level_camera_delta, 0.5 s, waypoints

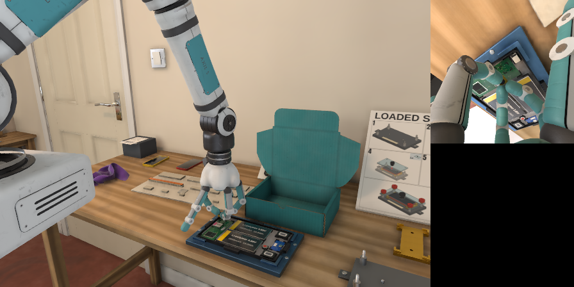R 0 401 725, 0 100 0, 84 0 -54, 10, tips 0 -13 133, 106 -34 136, 8 10 133, -8 10 133, -108 -36 133. Base. Camera 442, -1 27 96, 100 4 0

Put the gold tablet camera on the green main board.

R500500501500500500496t500502499i504499496m499498499r501498499l500500500 B500500500
